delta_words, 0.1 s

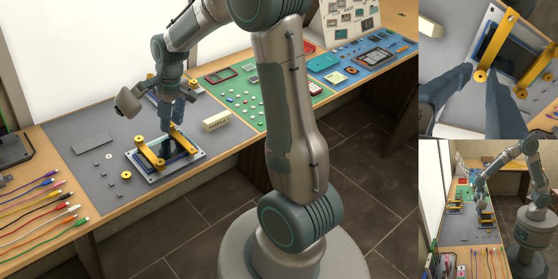R -78 700 794, -4 100 -4, -64 -6 -77, 32. Base. Camera 760, 4 68 73, 100 -6 0

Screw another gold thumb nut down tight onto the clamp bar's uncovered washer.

R right 7 near 2 ccw 30
